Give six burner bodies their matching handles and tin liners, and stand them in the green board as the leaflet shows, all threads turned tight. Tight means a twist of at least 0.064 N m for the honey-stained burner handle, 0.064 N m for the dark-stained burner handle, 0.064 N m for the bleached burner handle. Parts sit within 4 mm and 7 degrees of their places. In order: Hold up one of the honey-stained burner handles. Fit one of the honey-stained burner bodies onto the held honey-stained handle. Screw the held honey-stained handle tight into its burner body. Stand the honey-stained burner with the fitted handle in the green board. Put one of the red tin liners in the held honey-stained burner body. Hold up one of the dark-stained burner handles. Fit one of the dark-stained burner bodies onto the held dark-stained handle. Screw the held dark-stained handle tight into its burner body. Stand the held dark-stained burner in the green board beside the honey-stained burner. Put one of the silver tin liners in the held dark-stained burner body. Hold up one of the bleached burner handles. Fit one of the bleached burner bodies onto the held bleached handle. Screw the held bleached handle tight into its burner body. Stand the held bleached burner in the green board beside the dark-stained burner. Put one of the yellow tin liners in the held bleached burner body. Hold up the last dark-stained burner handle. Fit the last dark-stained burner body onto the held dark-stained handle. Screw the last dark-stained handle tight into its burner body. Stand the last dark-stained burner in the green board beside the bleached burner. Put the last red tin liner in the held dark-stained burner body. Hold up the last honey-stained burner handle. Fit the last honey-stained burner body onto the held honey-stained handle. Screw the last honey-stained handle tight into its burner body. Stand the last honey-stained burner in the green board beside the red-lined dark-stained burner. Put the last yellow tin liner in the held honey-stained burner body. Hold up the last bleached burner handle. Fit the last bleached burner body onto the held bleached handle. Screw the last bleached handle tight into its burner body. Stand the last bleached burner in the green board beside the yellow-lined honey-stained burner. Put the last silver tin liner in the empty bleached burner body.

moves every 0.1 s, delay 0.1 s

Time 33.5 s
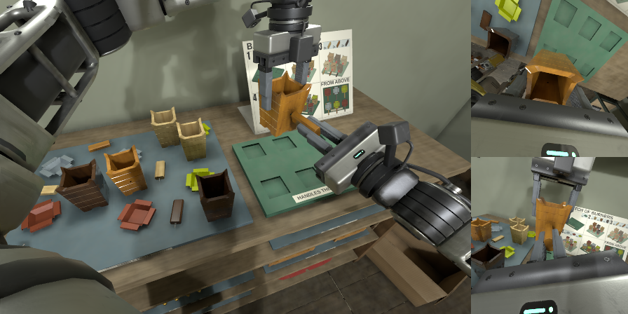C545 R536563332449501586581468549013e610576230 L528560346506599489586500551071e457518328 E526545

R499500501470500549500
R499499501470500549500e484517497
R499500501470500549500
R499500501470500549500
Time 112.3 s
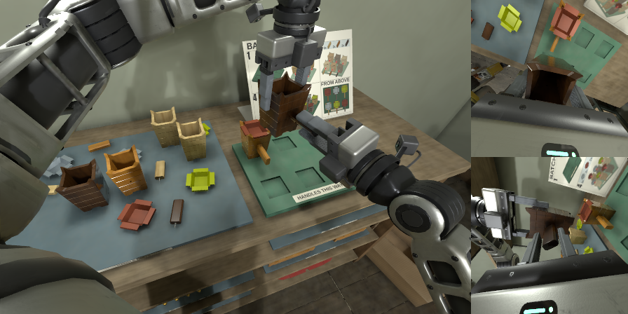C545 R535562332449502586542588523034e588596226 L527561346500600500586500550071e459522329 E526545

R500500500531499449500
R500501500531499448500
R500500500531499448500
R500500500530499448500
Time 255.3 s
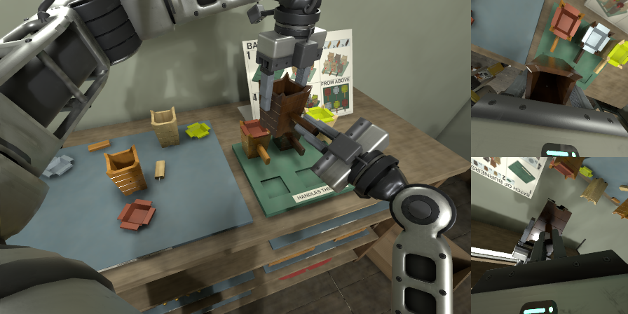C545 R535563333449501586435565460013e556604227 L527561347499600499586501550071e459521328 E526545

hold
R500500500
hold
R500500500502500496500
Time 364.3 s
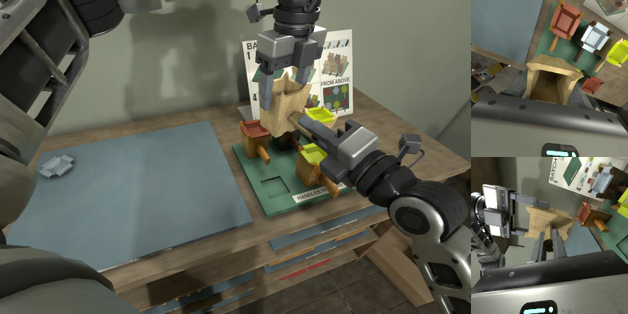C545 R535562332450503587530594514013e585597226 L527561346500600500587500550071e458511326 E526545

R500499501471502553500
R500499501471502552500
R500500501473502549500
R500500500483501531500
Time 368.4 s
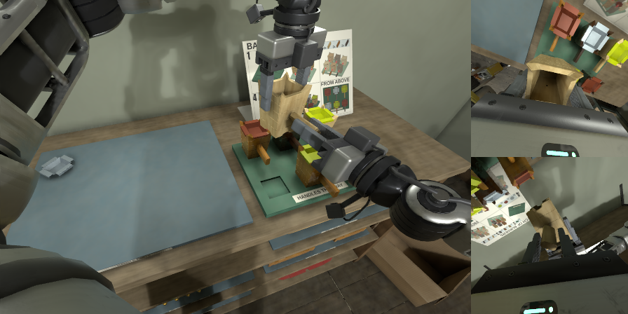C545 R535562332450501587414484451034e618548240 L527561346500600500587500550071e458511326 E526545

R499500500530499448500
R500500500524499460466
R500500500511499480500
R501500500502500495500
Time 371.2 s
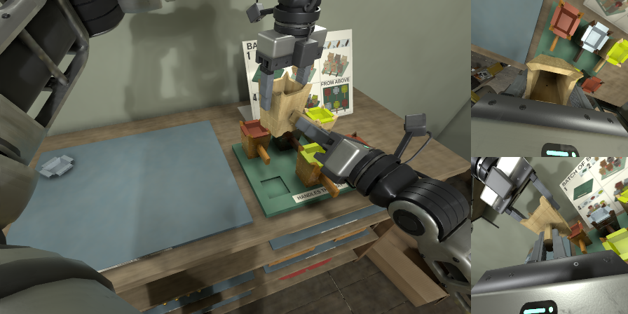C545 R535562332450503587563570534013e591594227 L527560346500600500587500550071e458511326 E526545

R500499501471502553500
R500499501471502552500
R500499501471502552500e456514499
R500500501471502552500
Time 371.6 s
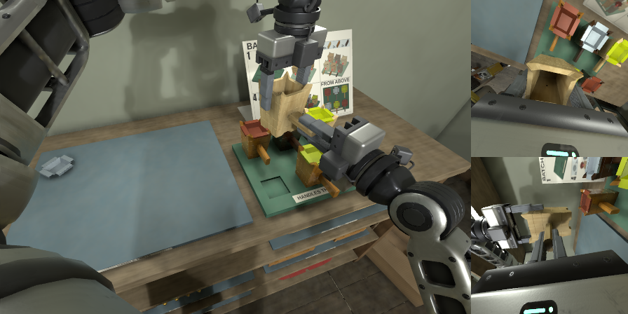C545 R535562332450503586493599493013e572602226 L527560346501600500587500550071e458511326 E526545

R500500501471502552500
R500500500477501541500
R500500500489501521500
hold
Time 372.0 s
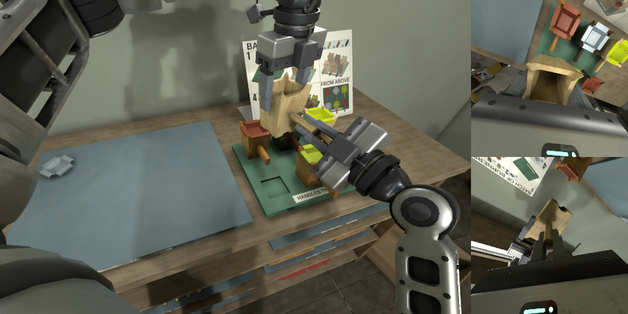C545 R535562332450502586436566461013e558604226 L527561346500600500587500550071e458511326 E526545

R500500500500500500500
hold
hold
R500500500500500500521
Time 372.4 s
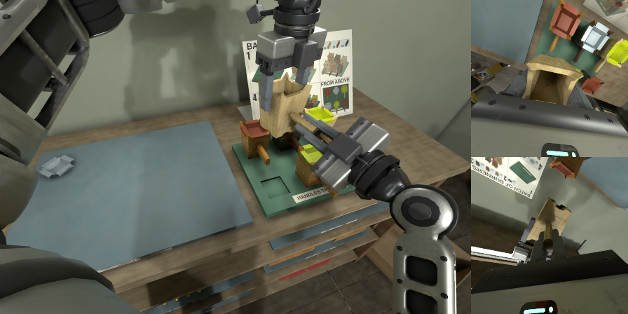C545 R535562332450502586435565461013e557604226 L527561346500600500587500550071e458511326 E526545

hold
hold
hold
R499499500507500488500
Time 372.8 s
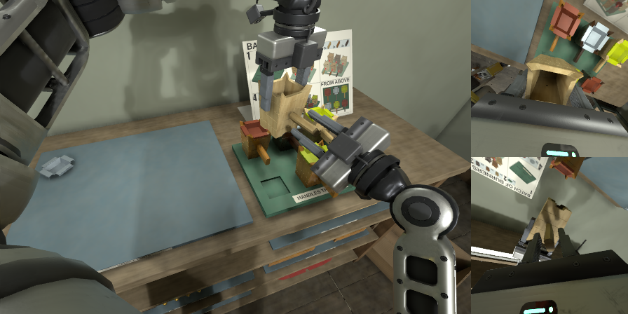C545 R535562332450502586435565461034e557604226 L527561346500600500587500550071e458511326 E526545

R499499500519500467500
R500500500527499453500
R501501500530499448500
R500501500530499448500
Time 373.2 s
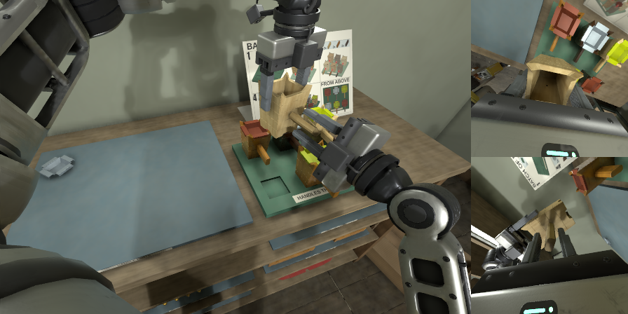C545 R535562332450502587477596484034e568603226 L527561346500600500587500550071e458511326 E526545

R500500499530499448500
R500500499530498448500
R500500500529498447500
R500500500529499447500
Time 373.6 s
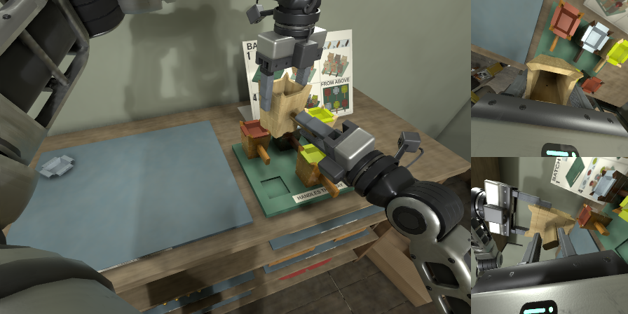C545 R535562332450502587559575532034e591594227 L527561346500600500587500550071e458511326 E526545

R500500500530499448500
R500500500530498448500
R500500500529498448500
R500500499530499448500
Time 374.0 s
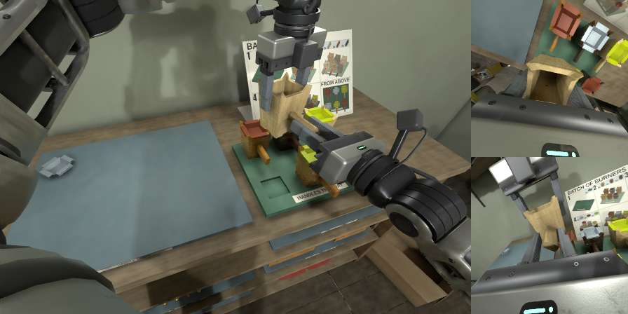C545 R535562332450502587587506550034e601586229 L527561346500600500587500550071e458511326 E526545

R500500499530499448500
R500500500529498448500
R500500500529498448500
R500500500530499448500
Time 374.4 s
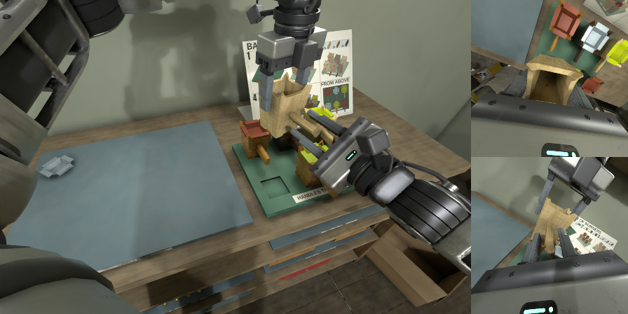C545 R535562332450502587557426535034e609576232 L527561346500600500587500550071e458511326 E526545

R500500500530499448500
R500500500530498448500
R500500500529498448500e511471510
R500500500529499448500
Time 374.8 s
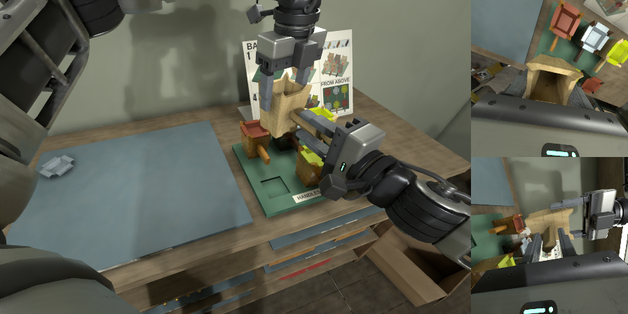C545 R535562332450502587475404488034e615563236 L527561346500600500587500550071e458511326 E526545

R500500500530499448500
R500500500530498448500
R500500500530498448500
R500500500530499448500
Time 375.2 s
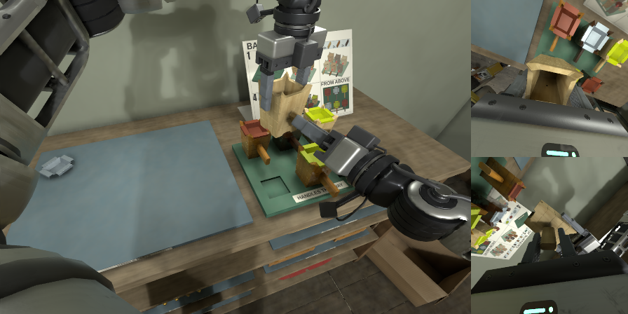C545 R535562332450502587424452457034e617555239 L527561346500600500587500550071e458511326 E526545

R500500500529499448500e500466513
R500500500529498448500
R500500500530498448500
R500500500523499460466e495474511
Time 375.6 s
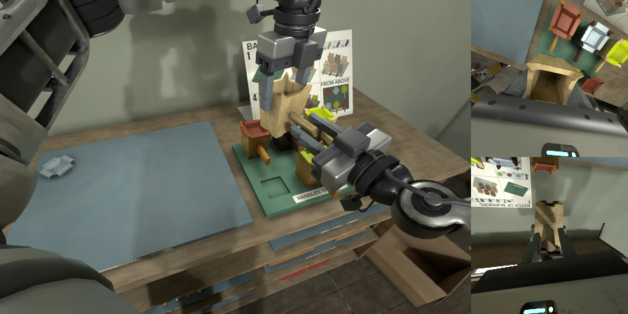C545 R535563332450502587420538453034e618541243 L527561346500600500587500550071e458511326 E526545

R500499500511500480500
R500500500
R500501500500500500500
R500501500493500512500
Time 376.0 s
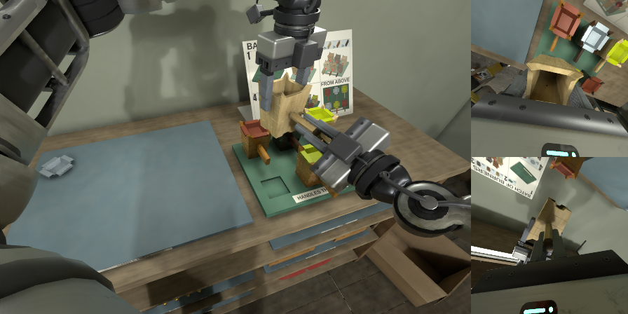C545 R535562332450502587435565461013e617534246 L527561346500600500587500550071e458511326 E526545

R499500500481501533500
R500500500472501547500
R500500500470501552500
R499501500470501553500
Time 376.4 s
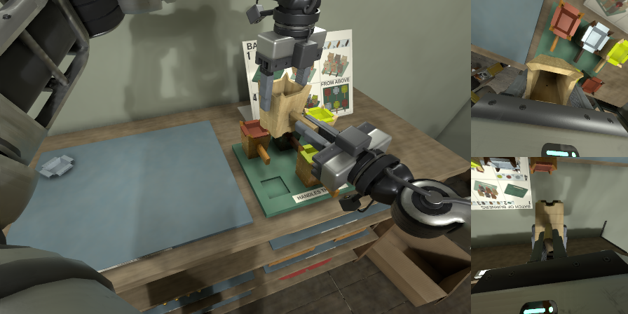C545 R535562332450502587413501450013e618545242 L527561346500600500587500550071e458511326 E526545

R499501500470501552500
R499500499470501552500e496525492
R498500499470501552500
R498500499470501552500
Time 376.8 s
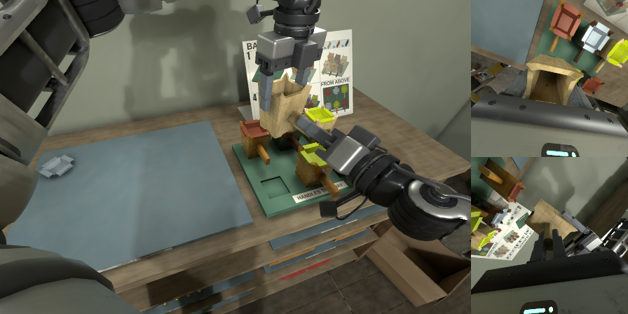C545 R535562332451502587444423470013e617557238 L527561346500600500587500550071e458511326 E526545

R498500499470501553500
R498500499470501553500
R497499500470501552500
R497499500470501552500
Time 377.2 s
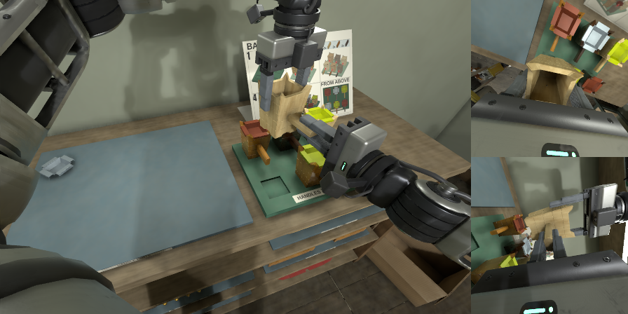C545 R535563332451502587507401507013e614566235 L527561346500600500587500549071e458511326 E526545

R498499499470501553500
R498499499471501553500
R498499500471501552500
R498498500471501552500
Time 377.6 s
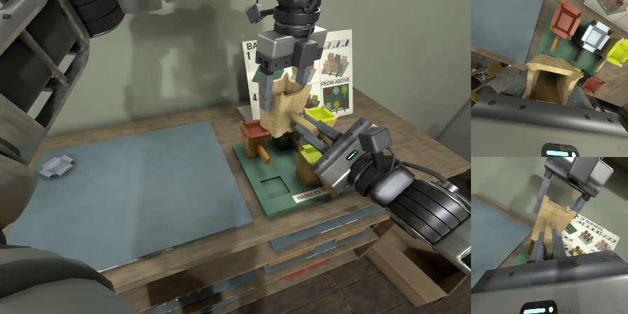C545 R535563332451503587572446543013e609576232 L527561346500600500587500549071e458511326 E526545

R498498500470501553500
R498498500470501553500
R498498500471501552500
R499499500471502552500
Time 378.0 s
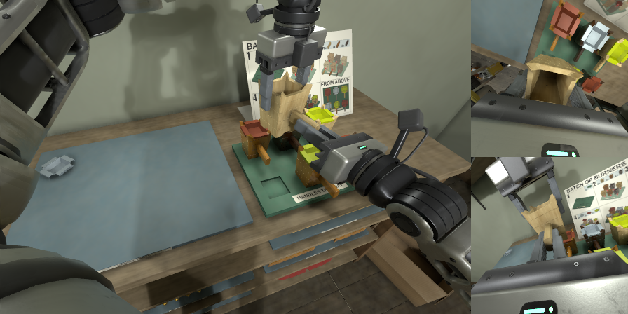C545 R535563332450503587579542544013e597589228 L527561346501600500587500550071e458511326 E526545

R499499500471502553500e466524495
R499499501471502553500
R499499501471501552500
R500499501471501552500
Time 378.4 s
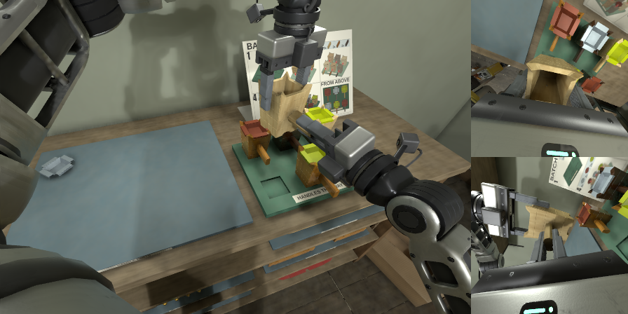C545 R535563332450503587531594515013e586597227 L527561346500600500587500550071e458511326 E526545

R500499500470502552500
R500499500470502553500
R499500501471502553500
R499500501477502541500
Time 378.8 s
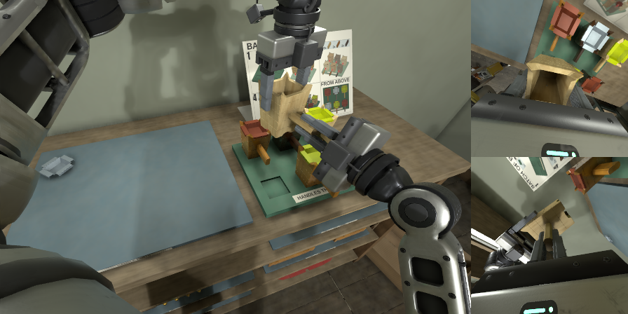C545 R535562332450502587448579468013e561604227 L527561346500600500587500550071e458511326 E526545

R500500500489501520500
hold
hold
hold
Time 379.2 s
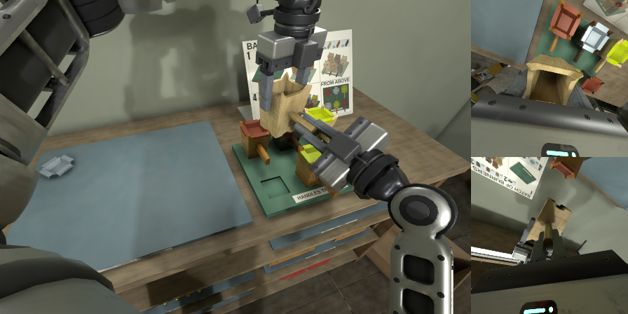C545 R535562332450502587435565461013e556604227 L527561346500600500587500550071e458511326 E526545

R499500500500500500521
hold
hold
hold
R500500500507500488500
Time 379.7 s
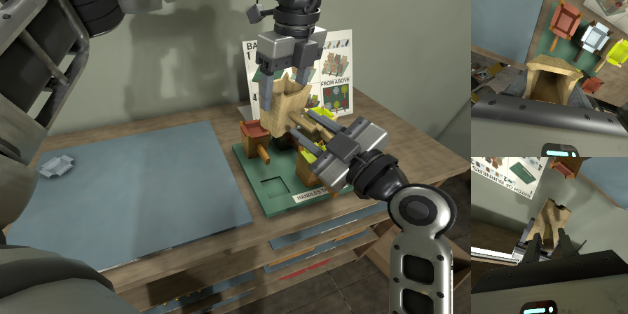C545 R535562332450502587435565461034e556604227 L527561346500600500587500550071e458511326 E526545

R500500500519499467500
R501500500527498453500
R501500500529498448500
R500500500530499448500
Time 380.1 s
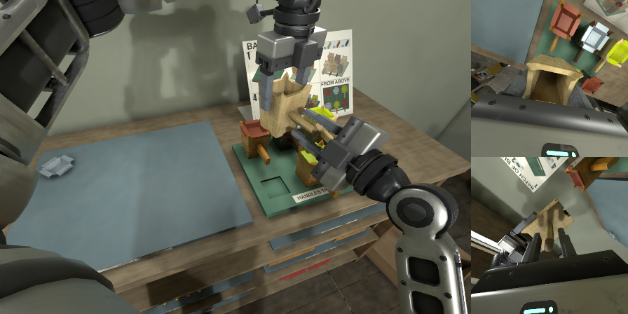C545 R535562332450503587477596484034e572602226 L527561346500600500587500550071e458511326 E526545

R500500500531498448500
R500500500530498448500e547479503
R501500500530499447500
R500500500530498447500
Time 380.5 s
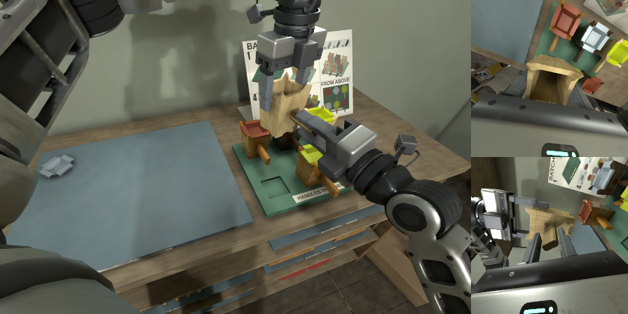C545 R535562333450502587543588522034e587596227 L527561346500600500587500550071e458511326 E526545

R499500500530498448500
R500500500530498448500
R500500499530498448500
R500500500530499448500
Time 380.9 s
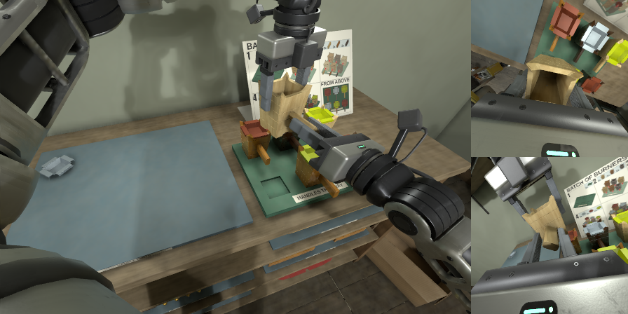C545 R534562333450502587586517549034e601586229 L527561346500600500587500550071e458511326 E526545

R500500500530499448500
R500500500530498448500
R500500500530498448500
R500501500529499449500
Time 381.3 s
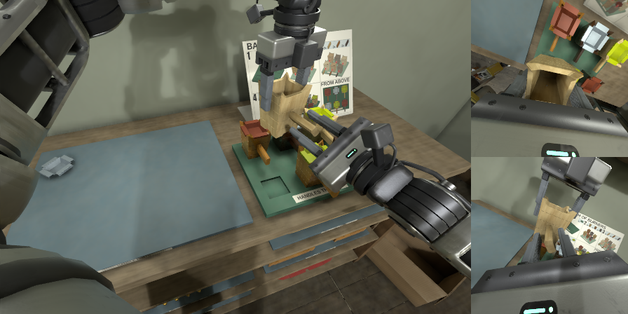C545 R535562333450502587564433538034e609576232 L527561346500600500587500550071e458511326 E526545

R500500500529499449500
R500500500530498448500
R500500500530498448500
R500500500530499448500
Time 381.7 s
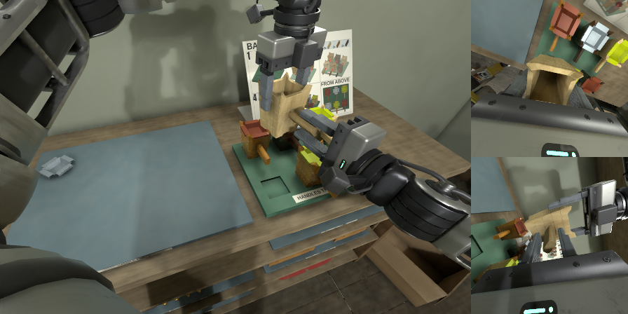C545 R535563333450502587494400499034e614566235 L527561346500600500587500550071e458511326 E526545

R500500500530499448500
R500500500530498448500
R501500500530498448500e505468511
R500500500530499448500
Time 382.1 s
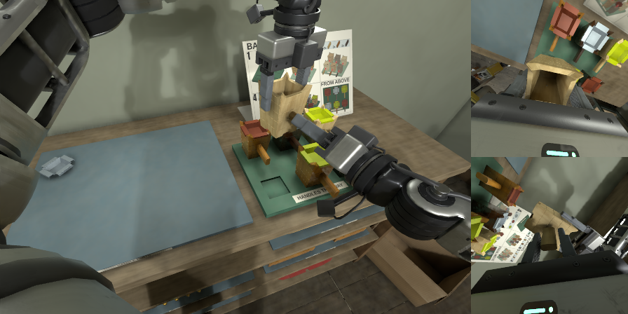C545 R534563333450502587429442460034e617555239 L527561346500600500587500550071e458511326 E526545

R499499500530499448500
R499500500530498448500
R500500500529498448500
R501500500523499460466
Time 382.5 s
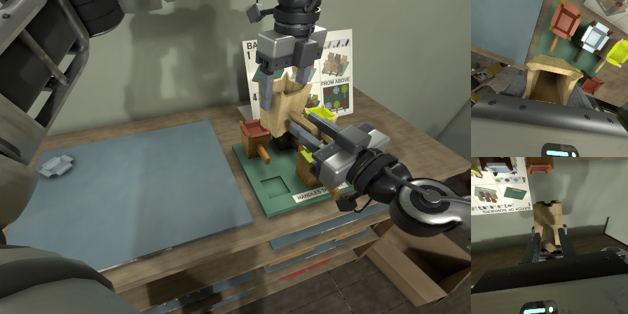C545 R535562333450502586421538453034e617538245 L527561346500600500587500550071e458511326 E526545

R500500500511500480500
R500501500503500495500
hold
R499500500493500512500
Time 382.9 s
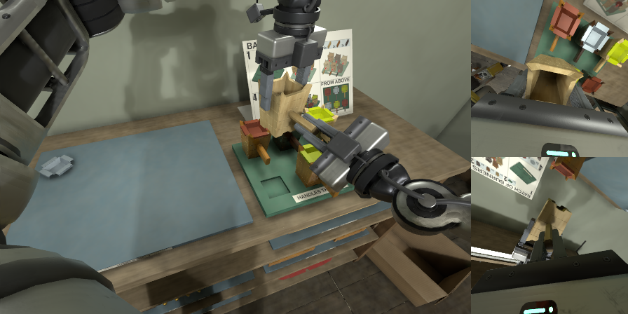C545 R535562333450502587435566461013e617535246 L527561346500600500587500550071e458511326 E526545

R499500500481501533500e503516494
R499500500472501548500
R499500500470501552500
R499500500470501552500
